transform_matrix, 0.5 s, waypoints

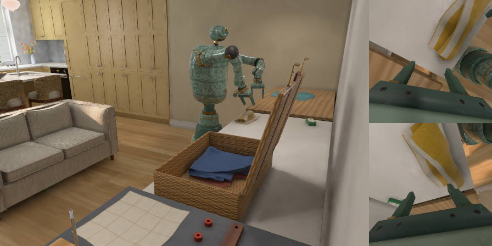R 392 -117 920, 30 35 -89, -90 41 -15, 82. L 409 75 937, 9 -10 -99, -96 -26 -6, 75. Base. Camera 940 -2135 1405, -47 83 -30, 87 49 -1
right matrix: -0.307 -0.902 0.304 0.392 -0.846 0.405 0.346 -0.117 -0.435 -0.151 -0.887 0.920; gripper: 0.082
left matrix: 0.249 -0.965 0.085 0.409 -0.961 -0.258 -0.103 0.075 0.121 -0.056 -0.991 0.937; gripper: 0.075
base: 0.000 0.000 0.000

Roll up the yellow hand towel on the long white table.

right matrix: 0.057 -0.965 0.257 0.346 -0.978 -0.002 0.209 -0.125 -0.201 -0.263 -0.944 0.916; gripper: 0.089
left matrix: 0.331 -0.918 0.217 0.406 -0.940 -0.341 -0.009 0.125 0.082 -0.201 -0.976 0.947; gripper: 0.079
